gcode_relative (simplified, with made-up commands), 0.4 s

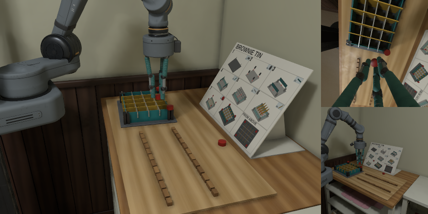R 458 -142 133, 1 0 -100, 82 57 1, 25. Base. Camera -9 -873 470, 50 77 -41, 84 -54 0

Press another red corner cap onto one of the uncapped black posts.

G91 G1 X-70.7 Y51.0 Z-0.9 A0.0 B0.0 C2.8 S14.8
